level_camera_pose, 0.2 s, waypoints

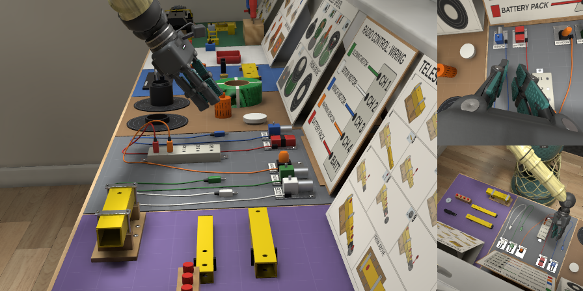R -38 380 1502, 56 82 11, -23 28 -93, 19. Camera 493, -1 31 95, 100 4 0
R490595626556582511477528407019

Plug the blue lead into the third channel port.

R492597633571570510501513401019
